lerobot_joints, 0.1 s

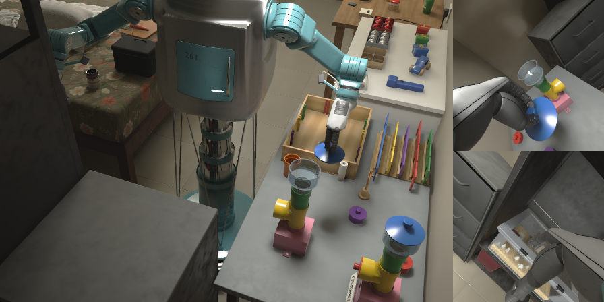R joints -21 53 31 130 54 -75 16, 360 -423 272, 0 0 -100, 100 0 0, 96, tips 15 -12 123, 21 106 124, 4 106 125. L joints -32 38 56 139 64 -86 1, 271 444 299, 0 1 -100, -100 3 0, 13, tips 16 -33 124, 21 -61 125, 4 -61 126. Torso joints 393. Base. Camera 1320 453 1112, -73 -23 -64, -31 95 2
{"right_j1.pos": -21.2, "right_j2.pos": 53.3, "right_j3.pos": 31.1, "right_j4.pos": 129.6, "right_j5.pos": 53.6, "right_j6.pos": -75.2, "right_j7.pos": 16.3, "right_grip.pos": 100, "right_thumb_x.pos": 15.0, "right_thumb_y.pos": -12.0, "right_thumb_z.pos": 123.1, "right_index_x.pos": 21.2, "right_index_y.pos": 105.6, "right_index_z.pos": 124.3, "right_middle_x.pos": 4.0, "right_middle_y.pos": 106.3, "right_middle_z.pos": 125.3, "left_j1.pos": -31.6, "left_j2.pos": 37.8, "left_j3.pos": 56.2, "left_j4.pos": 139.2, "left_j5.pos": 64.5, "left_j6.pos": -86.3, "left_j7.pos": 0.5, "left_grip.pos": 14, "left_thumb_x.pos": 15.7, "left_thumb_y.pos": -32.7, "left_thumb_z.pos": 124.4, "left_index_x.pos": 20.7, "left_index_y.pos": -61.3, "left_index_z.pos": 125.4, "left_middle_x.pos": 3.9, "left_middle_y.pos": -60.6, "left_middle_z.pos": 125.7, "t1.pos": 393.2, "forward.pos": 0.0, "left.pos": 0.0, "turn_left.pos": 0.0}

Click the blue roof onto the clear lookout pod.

{"right_j1.pos": -21.3, "right_j2.pos": 53.3, "right_j3.pos": 31.2, "right_j4.pos": 129.6, "right_j5.pos": 53.6, "right_j6.pos": -75.2, "right_j7.pos": 16.3, "right_grip.pos": 100, "right_thumb_x.pos": 15.0, "right_thumb_y.pos": -12.0, "right_thumb_z.pos": 123.1, "right_index_x.pos": 21.2, "right_index_y.pos": 105.6, "right_index_z.pos": 124.3, "right_middle_x.pos": 4.0, "right_middle_y.pos": 106.3, "right_middle_z.pos": 125.3, "left_j1.pos": -25.6, "left_j2.pos": 48.2, "left_j3.pos": 55.1, "left_j4.pos": 138.7, "left_j5.pos": 68.6, "left_j6.pos": -90.3, "left_j7.pos": 9.3, "left_grip.pos": 0, "left_thumb_x.pos": 16.8, "left_thumb_y.pos": -50.5, "left_thumb_z.pos": 118.5, "left_index_x.pos": 20.3, "left_index_y.pos": -50.4, "left_index_z.pos": 121.6, "left_middle_x.pos": 4.8, "left_middle_y.pos": -53.7, "left_middle_z.pos": 122.7, "t1.pos": 393.2, "forward.pos": 0.0, "left.pos": -0.1, "turn_left.pos": 0.0}
